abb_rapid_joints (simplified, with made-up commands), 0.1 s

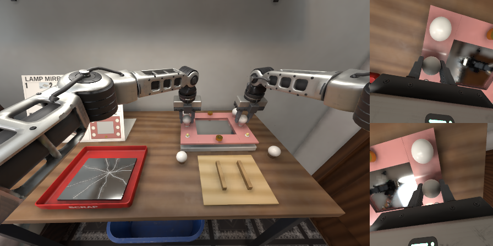R joints 102 21 -116 48 -70 73 17, 634 -212 851, 16 2 -99, 12 -99 0, 39. L joints 97 4 -103 48 97 -80 50, 604 47 851, 16 2 -99, 12 -99 0, 39. Torso joints 287. Base. Head 6 36. Camera 127 9 1176, 81 8 -58, 10 -100 0
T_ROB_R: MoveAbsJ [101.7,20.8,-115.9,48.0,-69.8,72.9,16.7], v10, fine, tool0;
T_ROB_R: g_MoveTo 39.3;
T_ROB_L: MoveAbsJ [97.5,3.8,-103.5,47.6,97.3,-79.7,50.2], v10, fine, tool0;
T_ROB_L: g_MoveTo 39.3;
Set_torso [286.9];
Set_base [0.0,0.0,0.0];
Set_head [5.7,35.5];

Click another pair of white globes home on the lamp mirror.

T_ROB_R: MoveAbsJ [101.0,20.1,-118.6,47.4,-67.8,70.6,16.1], v150, fine, tool0;
T_ROB_R: g_MoveTo 29.3;
T_ROB_L: MoveAbsJ [95.9,3.6,-103.9,47.4,96.6,-78.4,50.3], v80, fine, tool0;
T_ROB_L: g_MoveTo 29.3;
